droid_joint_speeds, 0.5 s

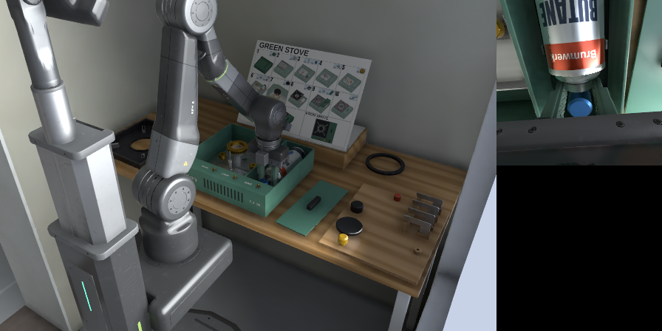R joints 10 23 115 0 42 -9, 370 -119 65, 0 0 -100, -2 -100 0, 33. Torso joints 374. Base. Camera -581 -654 829, 71 45 -55, 53 -85 -1

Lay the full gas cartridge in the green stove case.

[0.00, 0.06, 0.02, 0.00, -0.08, 0.00, 0.77, 0.000, 0.000, 0.000, 0.000]
